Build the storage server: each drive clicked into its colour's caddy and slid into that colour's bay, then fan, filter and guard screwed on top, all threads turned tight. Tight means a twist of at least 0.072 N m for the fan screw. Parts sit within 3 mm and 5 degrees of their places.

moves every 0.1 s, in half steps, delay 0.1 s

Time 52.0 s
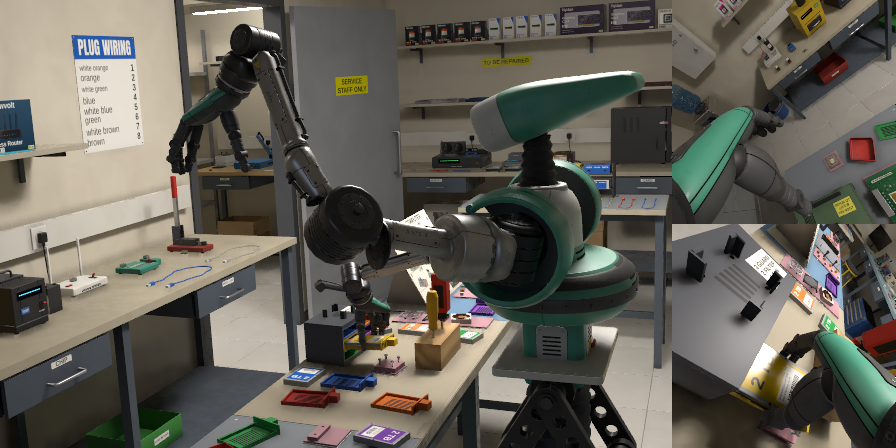C510 R511673778504600497546501589071t514503625i524588625m506589625r490543556l478542551e578601741 L443534601500600500591500460096t515512623i521394624m504394625r487393622l472396602e496553553

R488498506e486492497
R487498505501500502500
R489500504
R491498504
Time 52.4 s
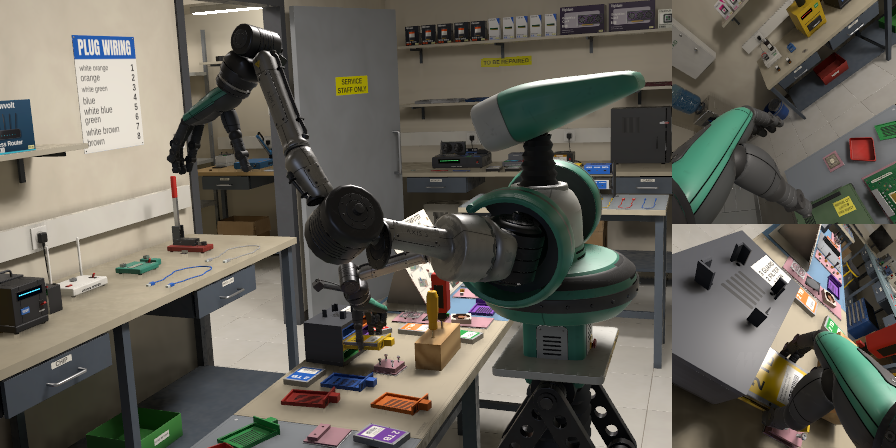C510 R509673779503600498546500589071t514503625i524589625m507589625r490543556l478542551e576600740 L443534601500600500591500460096t515512623i521394624m504394625r487393622l472396602e496553553

R491498504
R491498504
R490498506
R488498506501500502500
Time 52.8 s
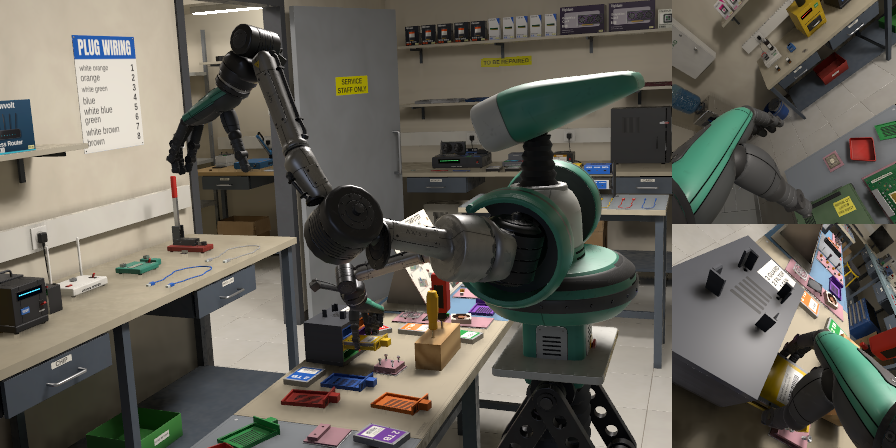C510 R507673780503600498546500589071t515503625i524589625m507589625r490543556l478542551e573600738 L444534601500600500591500460096t515512623i521394624m504394625r487393622l472396602e496553553

R488498506
R491498504
hold
R498496501
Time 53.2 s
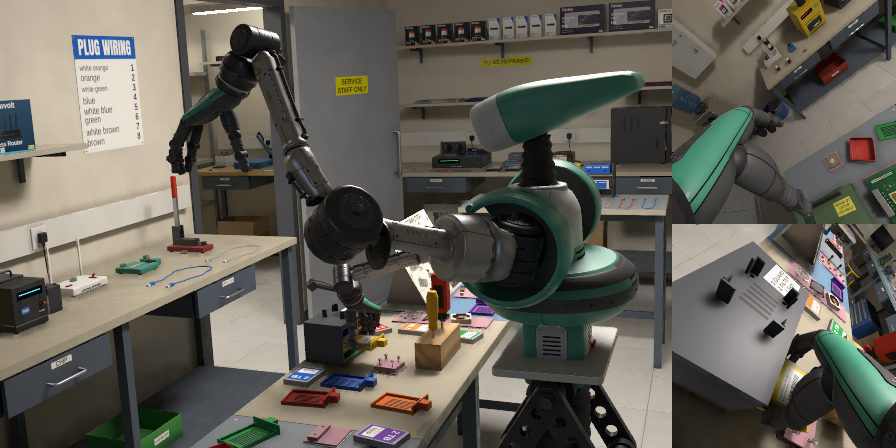C510 R504673781502600499546500589071t515503625i524589625m507589625r490543556l478542551e571600737 L443534601500600500591500460096t515512623i521394624m504394625r487393622l472396602e496553553

hold
hold
R500500498t502536495i498482499m499482497
Rt500514500i499493500m500493500
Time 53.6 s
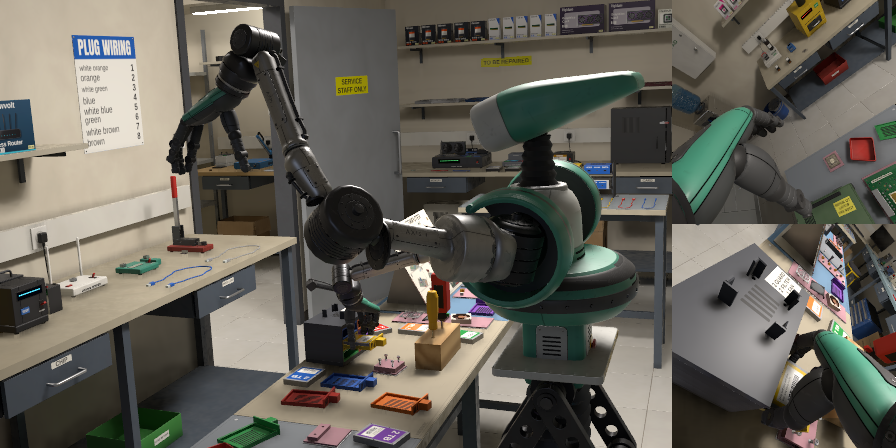C510 R504673781502600499546500589071t515503625i524589625m506589625r490543556l478542551e571600737 L443534601500600500591500460096t515512623i521394624m504394625r487393622l472396602e496553553

Rt500499500i500501500m500501500
Rt500499500
Rt500499500i501502500m500502500
Rt500499500i500502500m500502500
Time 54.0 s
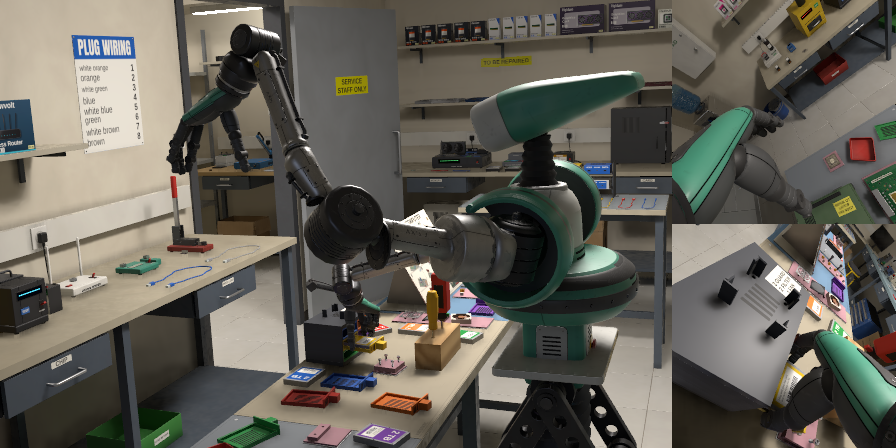C510 R504673781502600499546500589075t515501624i524591625m506591625r490543556l478542551e571600737 L443534601500600500591500460096t515512623i521394624m504394625r487393622l472396602e496553553

Rt500497500i500503500m500503500
Rt500498500
R502498500m500502500r500499502l500499501
R502486500r500498506l501498505
R502474499t500501500r500498504l500498504
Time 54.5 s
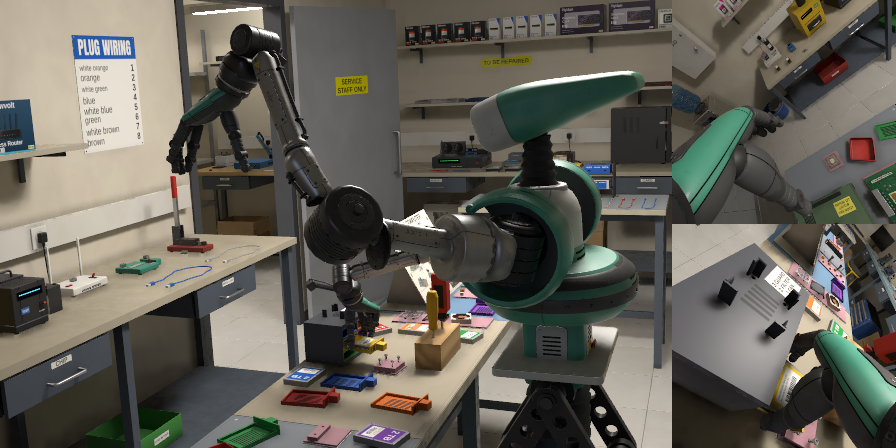C510 R504672781502600499546500589081t514498624i524594625m506594625r490542558l478541552e571600738 L443534601500600500591500460096t515512623i521394624m504394625r487393622l472396602e496553553

R511468486501500502500r500498506l501499506
R524472467504500507500r500499505
R541486446506500512500l501499504
R553498432507500516500r500500502l500500502
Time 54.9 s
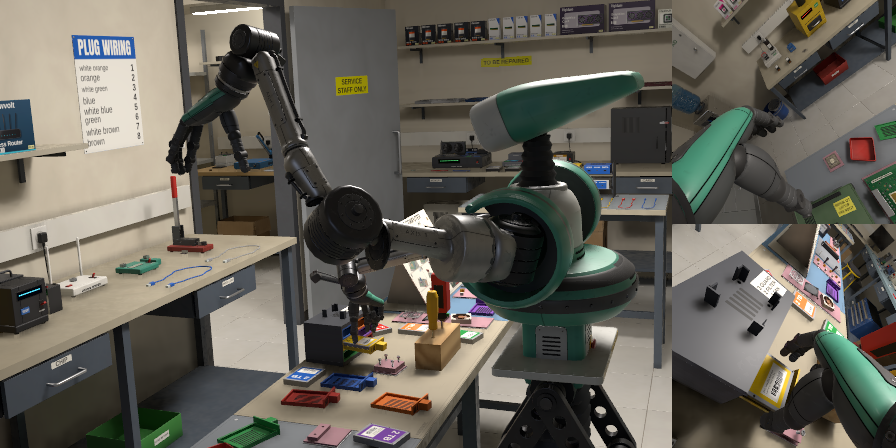C510 R509667775497600502546500589080t515499624i524594625m506594625r490540565l479539558e582599743 L443534601500600500591500460096t515512623i521394624m504394625r487393622l472396602e496553553

R556506427507500516500r500500501l500500501
R554510426507500514500r500500501e564496517
R542524444506500512500
R525540465503500507500
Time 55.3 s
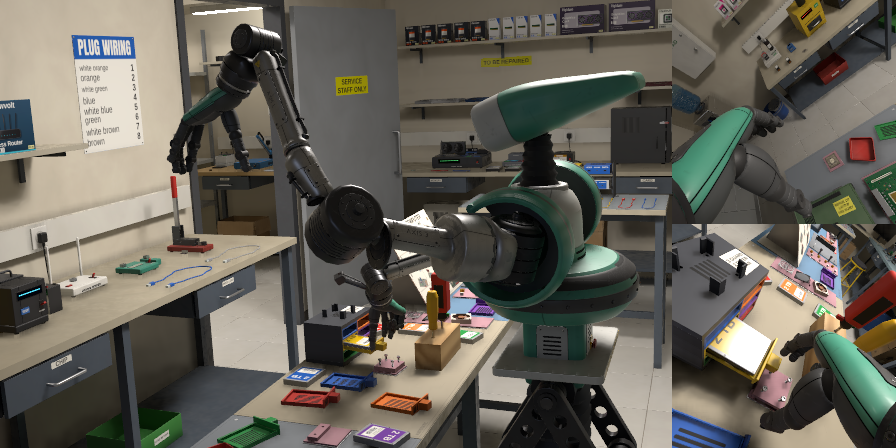C510 R519669761486599507546500589080t515499624i524594625m506594625r490540566l479539559e595599747 L444534601500600500591500460096t515512623i521394624m504394625r487393622l472396602e496553553

R503542486
R487530501
R481512510
R481496510
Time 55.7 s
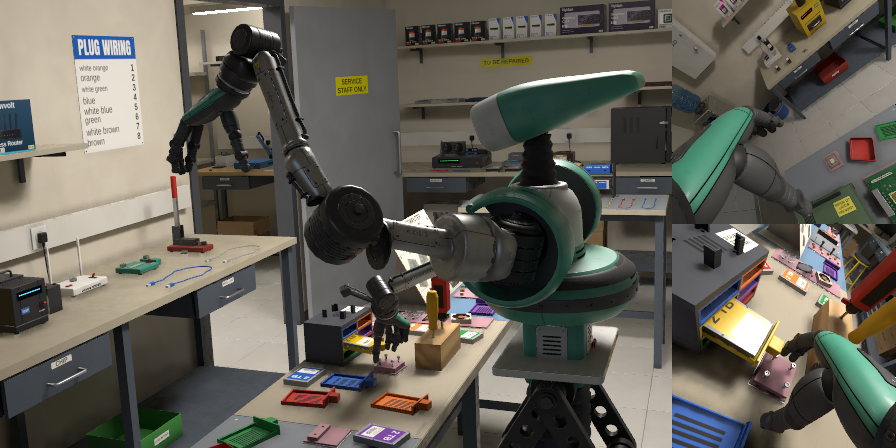C510 R518676760485599507546500589080t515499624i523594625m506594625r490540566l479539559e594602745 L443534601500600500591500460096t515512623i521394624m504394625r487393622l472396602e496553553

R476488513i501501500
R469490517
R458494521
R451498524
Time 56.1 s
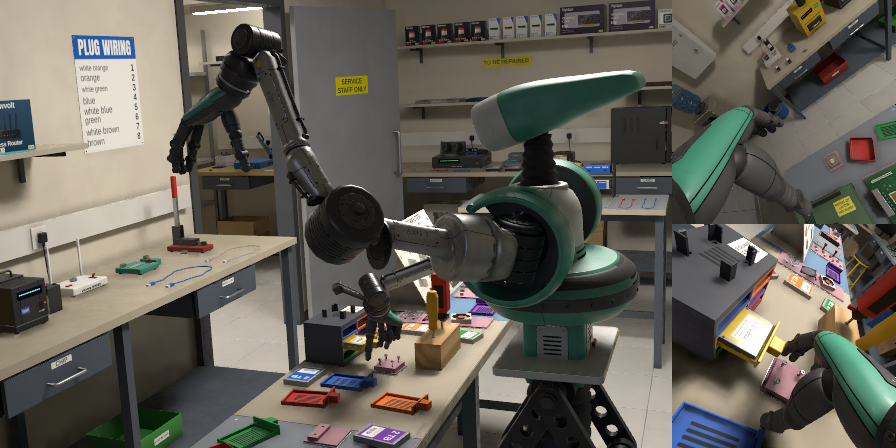C510 R512674764485599507546500589080t515499624i523594625m506594625r490540566l479539559e589602744 L444534601500600500591500460096t515512623i521394624m504394625r487393622l472396602e496553553

R453498524
R462498522i501500500
R472498516
R479498510
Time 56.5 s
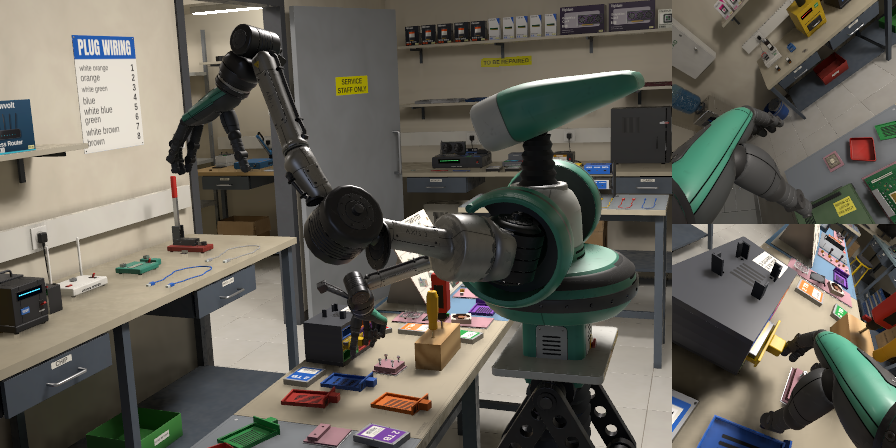C510 R503674768485599507546501589080t515499624i524594625m506594625r490540566l479539559e581603741 L443534601500600500591500460096t515512623i521394624m504394625r487393622l472396602e496553553

R490500506
R498500501
hold
hold
R516486491500496500500e519488515
